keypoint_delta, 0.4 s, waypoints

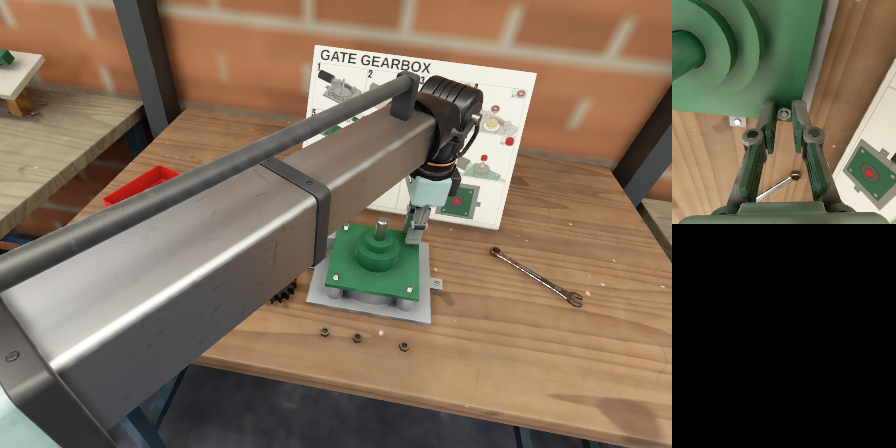R 163 447 477, 0 100 0, -1 0 100, 15. Base. Camera 512, 4 68 74, 100 -6 0

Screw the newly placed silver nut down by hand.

R500500500500500515501500485 B500500500
